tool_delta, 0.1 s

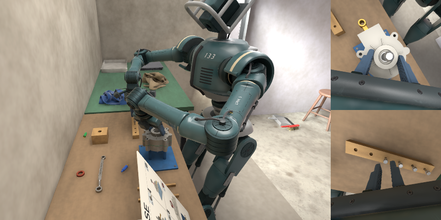R -153 522 986, 0 100 0, -64 0 77, 20. L -28 458 739, 29 85 44, 84 0 -55, 52. Base. Camera 598, 1 44 90, 100 -2 0

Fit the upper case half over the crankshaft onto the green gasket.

L499500501500500500515 B500500500
